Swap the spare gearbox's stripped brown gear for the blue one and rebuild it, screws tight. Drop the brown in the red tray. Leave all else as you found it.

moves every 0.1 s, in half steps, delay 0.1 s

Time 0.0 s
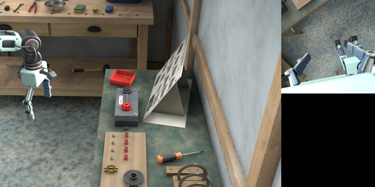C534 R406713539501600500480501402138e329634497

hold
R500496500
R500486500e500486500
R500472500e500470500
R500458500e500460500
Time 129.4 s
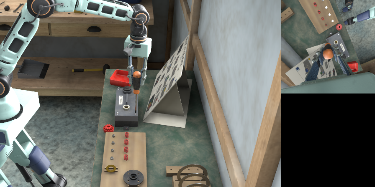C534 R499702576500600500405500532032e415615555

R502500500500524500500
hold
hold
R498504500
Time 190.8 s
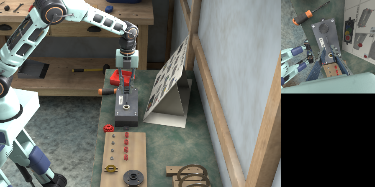C534 R488730601500600499600500502022e423621557

R498516500
hold
R500500500
hold
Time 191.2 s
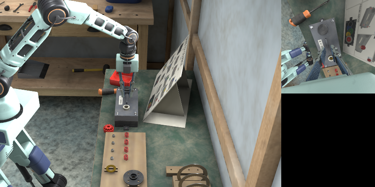C534 R488735601500600500600500502022e425622557

hold
R500514500
R500528500
R500532500
R500526500
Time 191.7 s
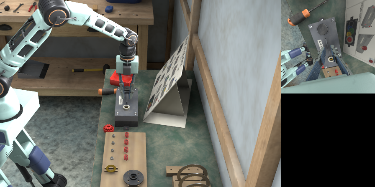C534 R488737601500600500600500502022e426623557

R498514500
hold
R500500500
R500500500500500500478
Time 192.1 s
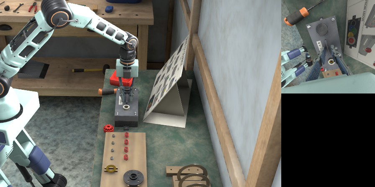C534 R488741601500600500600500502022e427624557

hold
hold
hold
hold
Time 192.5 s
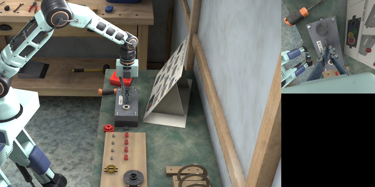C534 R488741601500600500600500502006e427624557

hold
hold
hold
R500494500
R500488500
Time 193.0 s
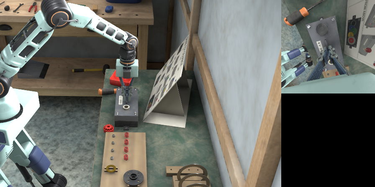C534 R488741601500600500600500502005e427624557

R500484500
R500484500
R500490500
hold
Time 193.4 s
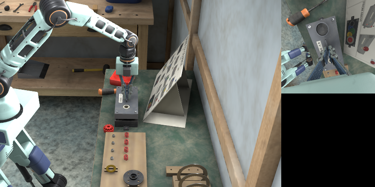C534 R488738601501600500600499502005e426623557

hold
R500484500
R500466500
R500442500
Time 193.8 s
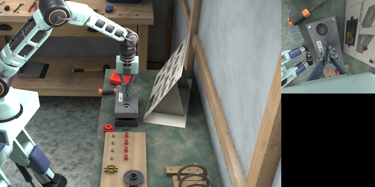C534 R488736601500600500600500502005e425623557

R502432494
R503444476500500502500
R504468454
R504492424
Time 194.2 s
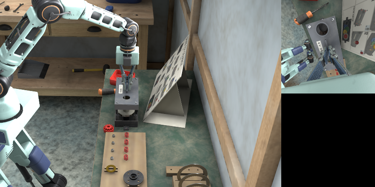C534 R488724597500600500600500502005e421618555

R505506398
R504514386
R508514379
R514516379
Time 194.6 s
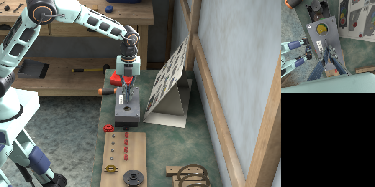C534 R490725575500600500600500502005e418616546

R524518385
R543520392
R565522405
R589524431
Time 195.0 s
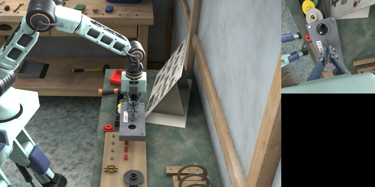C534 R498729551499600500600501502005e420618536

R604524459
R611522478
R606522491
R584530496
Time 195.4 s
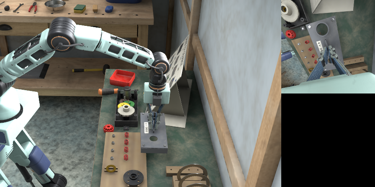C534 R520734542498600500600502502005e436634533

R558542499
R530554503
R510558503
R500546502
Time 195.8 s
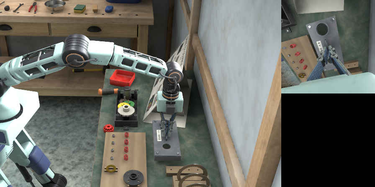C534 R531745542499600499600501502005e446650535

R500528502500500498516
R500512500
hold
hold
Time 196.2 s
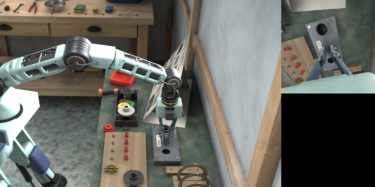C534 R531750542500600499600500502022e447652534

hold
hold
R500484500
R498468502500500500520
R492454508500508500500
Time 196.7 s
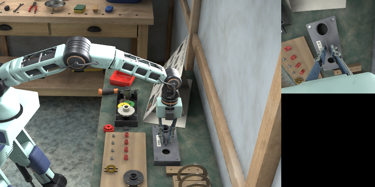C534 R531749542500600499600500502022e447652534

R485452517500518500500
R470464534500534500500
R452482550500548500500
R441492563500562500500
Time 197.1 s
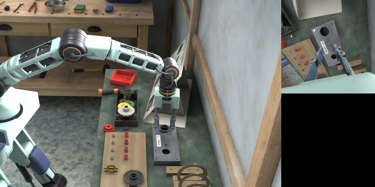C534 R527740546500600500599500488042e443644536

R437494565500568502500
R435492569500570502500
R433492569500572502500
R433492569500572500500
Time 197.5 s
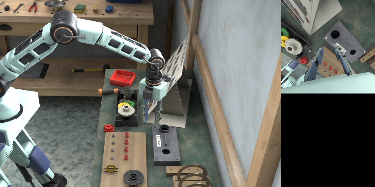C534 R513738560500600500582500443042e435631545

R435494567500570500500
R435494569500570502500
R439494565500568502500
R447494557500558502500
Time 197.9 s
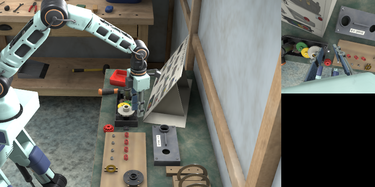C534 R499737575501600500541500409042e425622554

R456496546500548502500
R471498529500532502500
R485498517500518500500
R492498506500508500500
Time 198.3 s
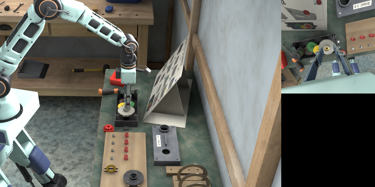C534 R489736585500600500506500400042e419618561

R498500504
hold
hold
hold
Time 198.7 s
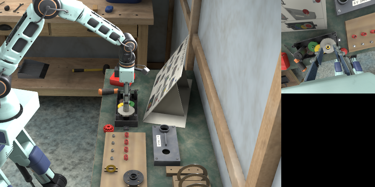C534 R488736586500600500502500400042e418618561

R500514500
R500528502
R500532502
R500526502
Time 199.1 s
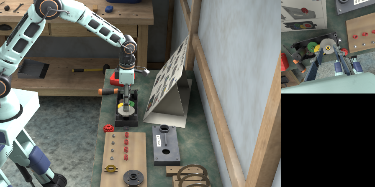C534 R488739586500600500503500400042e420619562

R500516500
hold
hold
R500498500500500500460
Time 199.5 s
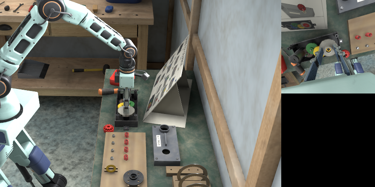C534 R488743586500600500503500400042e421620562

R500500500500500500460
R500500500500500500461
hold
hold
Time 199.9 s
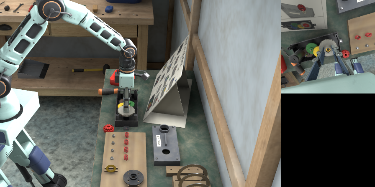C534 R488742586500600500503500400029e421620562

hold
hold
hold
R500484500
R502466498
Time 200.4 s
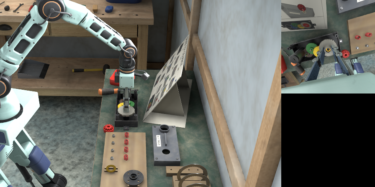C534 R488742586500600500503500400029e421620562

R500452492
R499450478
R497466448
R494488418
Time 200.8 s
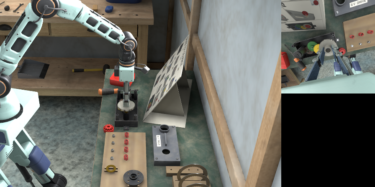C534 R488732582500600500503500400029e417617560

R493504396
R492506382
R490510376
R492510376
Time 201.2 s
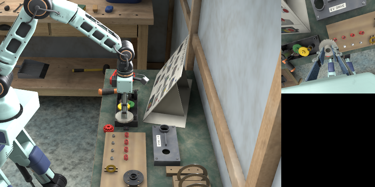C534 R487733559500600500503500400029e415614552

R492510374
R492508376500502500500
R490508378
R492508376
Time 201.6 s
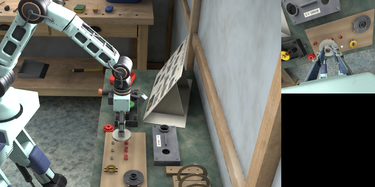C534 R486735531500600501502501400029e414614541

R492510376
R492510374
R492510374
R490510374
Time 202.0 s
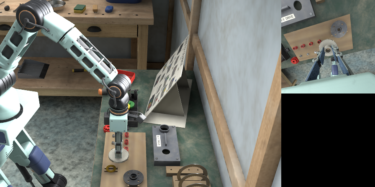C534 R484737504500600501502501400029e416617531

R492510374
R492508378
R492508382
R493510390
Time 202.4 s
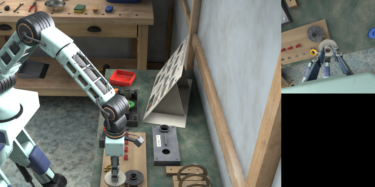C534 R483739477500600500502500400029e419623518

R494520414
R497534440
R499550470
R499560488
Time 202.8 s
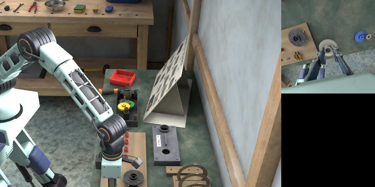C534 R482745460500600500502500400029e422631507

R500550500
R500530502500500500513
R500512502
hold
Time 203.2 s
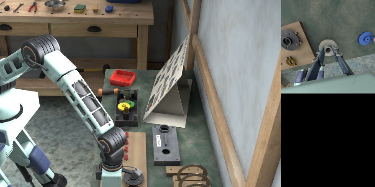C534 R482754459499600500502500400034e424635504

R500500500
hold
hold
R500484500
R500464500
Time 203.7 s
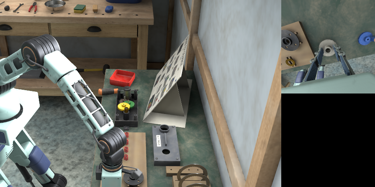C534 R482754459500600500502500400042e425636504

R500438504
R501424512500498500488
R502434536
R503456562500496500500
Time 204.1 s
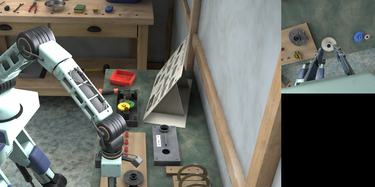C534 R482740461500600500503500400040e421630507

R505478592500494500500
R504492614500492502500
R504498624500492502500
R504500624502492500500
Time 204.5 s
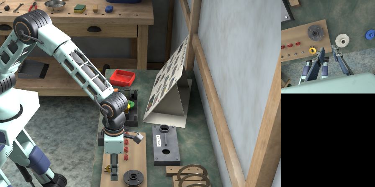C534 R483736482500600499507499400030e417621518

R504500626502492500500
R504500624500492502500
R506500628500492502500
R506500626502492500500
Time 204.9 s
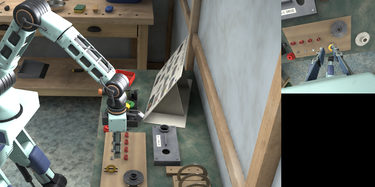C534 R483736510500600499513499401030e415616530

R504500626502492500500
R504500626502492500500
R506498626500492500500
R504500624500492502500
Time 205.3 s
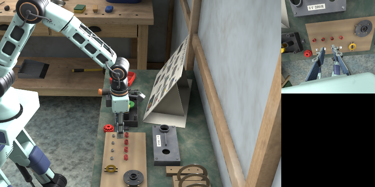C534 R484736538500600500519500402030e413613540

R504500624502492500500
R506500624502492500500
R506500626500492500500
R506500624500492500500
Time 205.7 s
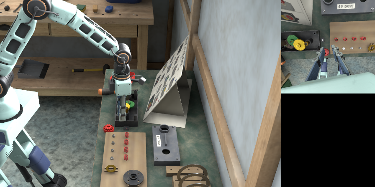C534 R484736565500600500525500403030e414614550

R504500620502492500500
R505502610502494500500
R504508588502494500500
R503516564
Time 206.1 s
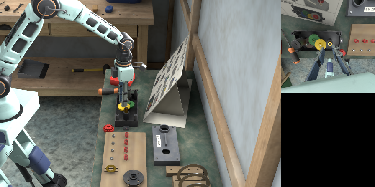C534 R485736590500600500530500405030e417617560

R502520532
R500520510
R500514500
R500506500500498500500
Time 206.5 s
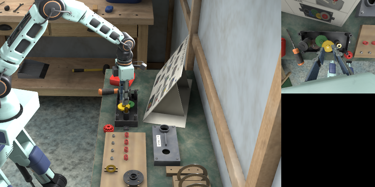C534 R485740597500600500531500405030e420620564

hold
hold
hold
R500510500
R500522500
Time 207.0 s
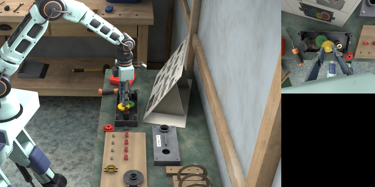C534 R485741597500600500532500405030e421620564

R500526500
R500520502
R500510502
hold
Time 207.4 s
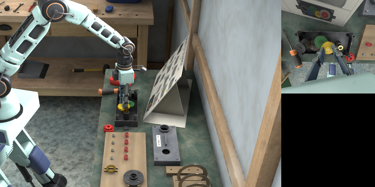C534 R485745597499600500532500405030e423622565

R500500500
R500500500500500500470
hold
hold
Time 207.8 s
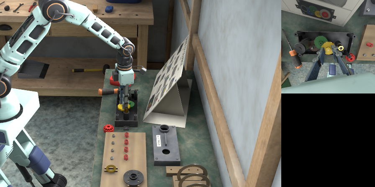C534 R485746597500600500532500405024e423622565

hold
hold
hold
hold
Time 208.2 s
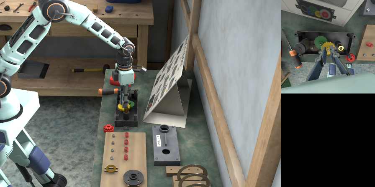C534 R485746597500600500532500405015e423622565

hold
R500486500
R500476500
R498478504
R498488508
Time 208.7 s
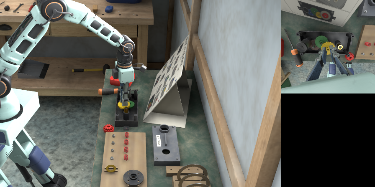C534 R485742597500600500532500405015e422621565

R498494508
R498496508
R498496508
R498496508
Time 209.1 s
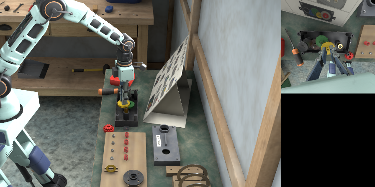C534 R485741597500600499532499405015e421621565

R499494510
hold
R497494510
R497494512
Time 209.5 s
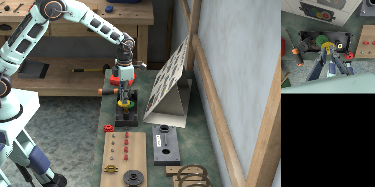C534 R485741597500600499532499405015e421620565

hold
R500496502
R500496498
R500492500
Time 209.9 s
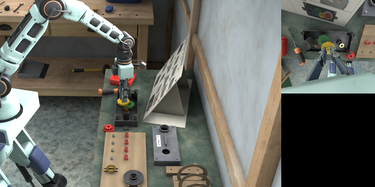C534 R484740599500600500532500405015e420620565

R500486498
R500482494
R501484478
R502486462
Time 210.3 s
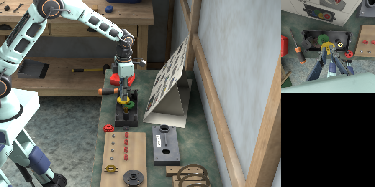C534 R484737598500600500532500405015e419619564

R504492452
R504498452
R502500464
R501500478
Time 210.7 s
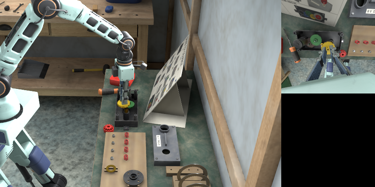C534 R485735588500600500532500405015e418617560

R501500490
hold
R500500500
hold
hold
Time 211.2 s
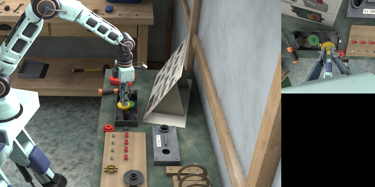C534 R485735586500600500532500405015e418617559

hold
R492490500
R480484499
R452484498
R428492500
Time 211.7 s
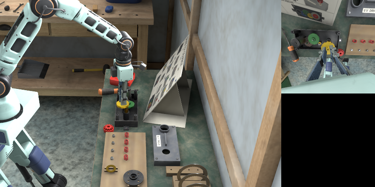C534 R483734586500600500532500405015e415615558

R424508498
R434528497
R458554498
R480574501
